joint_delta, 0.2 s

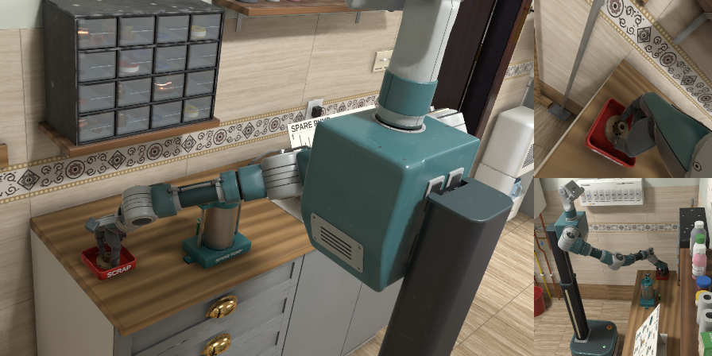R joints 55 -7 -85 46 20 -56 72, 629 151 878, 1 -1 -100, 100 1 1, 19, tips 15 22 124, 15 70 126, 7 43 70, -10 41 60, -22 40 54. Torso joints 868. Base. Camera -349 691 1721, 60 -65 -47, -66 -73 15

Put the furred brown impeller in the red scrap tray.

R502504501513500491501499t500501500i500500500m499500504r500500506l501500504 B500500500
